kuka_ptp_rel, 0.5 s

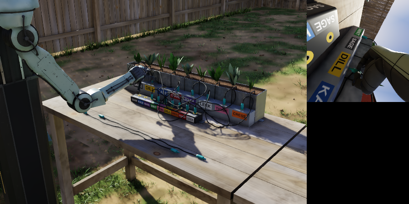R joints -82 27 79 52 -49 -127, 61 778 113, 13 92 -36, -99 15 3, 1, tips 22 41 129, 25 67 131, 8 54 75, -14 51 67. Torso joints 640. Base. Camera 1410 -623 760, -64 66 -38, 73 69 -3

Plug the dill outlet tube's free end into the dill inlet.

PTP_REL {A1 -0.06, A2 -0.09, A3 -1.43, A4 0.99, A5 0.95, A6 -1.53}
GRIP(0.0)
